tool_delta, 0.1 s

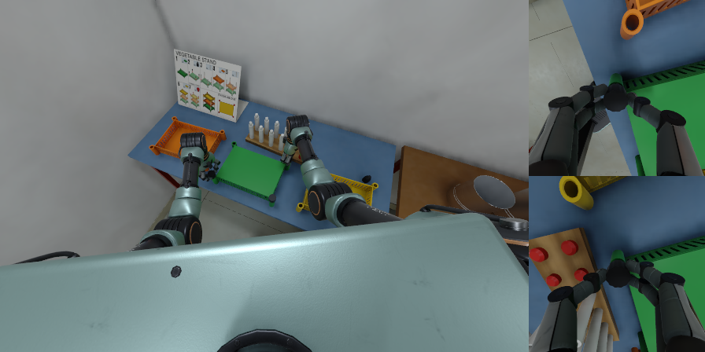R 122 734 464, 0 100 0, -59 0 -81, 23, tips 0 -20 145, 12 20 146, -12 20 146. L -246 734 383, 0 100 0, 66 0 75, 23, tips 0 20 145, 12 -20 146, -12 -20 146. Base. Camera 827, 0 89 45, 100 0 0

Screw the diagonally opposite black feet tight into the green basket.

R501500500500500554485t500509497i500493497m500493497 L499500500500500554486t500490497i500507498m500507498 B500500500
